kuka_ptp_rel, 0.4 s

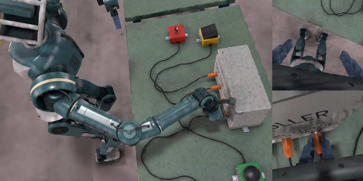R joints 71 44 -70 61 -118 65 -152, 665 -397 877, 46 -10 -88, -19 -98 2, 16. L joints 143 11 -101 83 -39 98 -110, 351 -4 1227, 0 0 -100, 0 -100 0, 110. Torso joints 362. Base. Camera 345 -785 1945, 0 51 -86, 95 -26 -16

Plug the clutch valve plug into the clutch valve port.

R: PTP_REL {A1 0.29, A2 -0.64, A3 0.02, A4 -1.32, A5 0.18, A6 -0.17, A7 -0.72}
R: GRIP(0.4)
L: PTP_REL {A1 0.02, A2 0.04, A3 0.01, A4 0.05, A5 0.01, A6 -0.01, A7 0.01}
